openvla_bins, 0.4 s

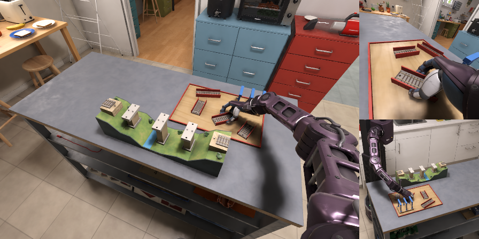R 204 -10 775, -45 68 57, -31 -72 62, 39, tips 13 13 104, 20 65 105, 6 65 105, -8 33 51, -17 33 46. Base. Head -12 49. Camera 603, 0 -65 -76

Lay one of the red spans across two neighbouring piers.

126 120 118 128 129 129 76 128 128 128 128 128 128 128 128 128 128 129 126 128 129 127 128 128 128 128 128
